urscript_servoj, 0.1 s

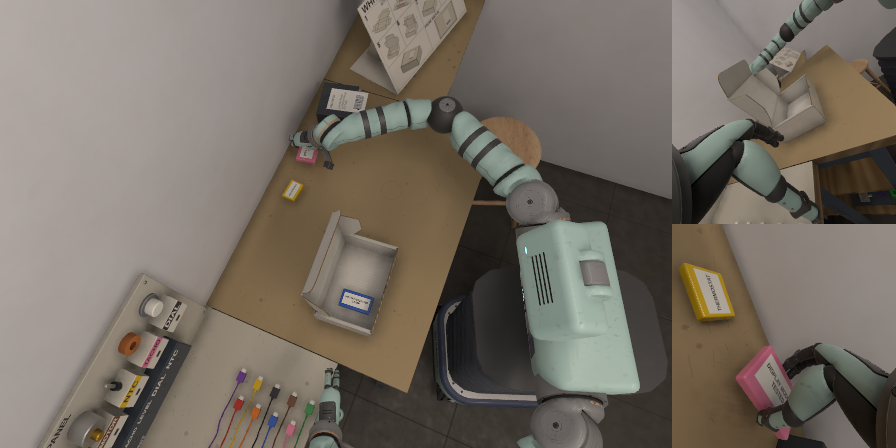R joints 81 77 -62 72 79 -74 49, 673 -502 870, -7 -33 -94, 98 -20 0, 53, tips 13 6 105, 18 72 105, 3 72 105. L joints 69 59 -26 89 141 -99 -12, 561 185 932, -4 -18 -98, -12 98 -17, 81, tips 12 10 103, 17 -89 104, 4 -89 105. Torso joints 135. Base. Camera 483 184 1977, 8 -37 -93, -100 -4 -8
servoj([1.4055, 1.3394, -1.0890, 1.2583, 1.3713, -1.2889, 0.8482]) # right
rq_move(86) # right
set_thumb([0.013, 0.006, 0.105]) # right
set_index([0.018, 0.072, 0.105]) # right
set_middle([0.003, 0.072, 0.105]) # right
servoj([1.2075, 1.0372, -0.4601, 1.5458, 2.4540, -1.7355, -0.2051]) # left
rq_move(0) # left
set_thumb([0.012, 0.010, 0.103]) # left
set_index([0.017, -0.089, 0.104]) # left
set_middle([0.004, -0.089, 0.105]) # left
set_torso([0.135])
set_base([0.000, 0.000, 0.0000])

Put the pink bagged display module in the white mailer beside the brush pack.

servoj([1.3954, 1.4824, -1.0343, 1.4667, 1.4790, -1.2785, 0.7190]) # right
rq_move(134) # right
set_thumb([0.014, 0.020, 0.103]) # right
set_index([0.018, 0.063, 0.104]) # right
set_middle([0.003, 0.067, 0.104]) # right
servoj([1.2071, 1.0372, -0.4601, 1.5467, 2.4532, -1.7349, -0.2048]) # left
set_index([0.018, -0.088, 0.104]) # left
set_middle([0.004, -0.090, 0.105]) # left
set_base([0.000, 0.000, 0.0007])
